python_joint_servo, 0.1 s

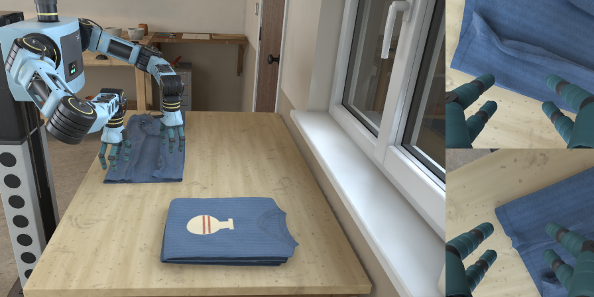R joints 60 51 -95 138 57 -86 19, 260 -133 849, -3 0 -100, 33 94 -1, 58, tips 19 -37 131, 19 37 131, -19 37 131, -19 -37 131. L joints 69 10 -86 84 69 -88 9, 440 -29 871, 0 1 -100, -42 91 1, 56, tips 19 37 131, 19 -36 131, -19 -36 131, -19 36 131. Torso joints 720. Base. Camera 558 -1330 1450, 5 91 -41, 100 -3 3
right.servo_j([1.051, 0.896, -1.666, 2.417, 1.003, -1.498, 0.324])
right.gripper.move(0.058)
right.move_thumb(0.019, -0.037, 0.131)
right.move_index(0.019, 0.037, 0.131)
right.move_middle(-0.019, 0.037, 0.131)
right.move_ring(-0.019, -0.037, 0.131)
left.servo_j([1.207, 0.169, -1.501, 1.463, 1.211, -1.544, 0.151])
left.gripper.move(0.056)
left.move_thumb(0.019, 0.037, 0.131)
left.move_index(0.019, -0.036, 0.131)
left.move_middle(-0.019, -0.036, 0.131)
left.move_ring(-0.019, 0.036, 0.131)
torso.move(0.720)
base.move(0.000, 0.000, 0.000)

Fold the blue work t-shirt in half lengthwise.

right.servo_j([1.051, 0.867, -1.695, 2.423, 0.968, -1.498, 0.252])
right.move_middle(-0.019, 0.038, 0.131)
left.servo_j([1.206, 0.073, -1.523, 1.349, 1.203, -1.510, -0.005])
left.gripper.move(0.058)
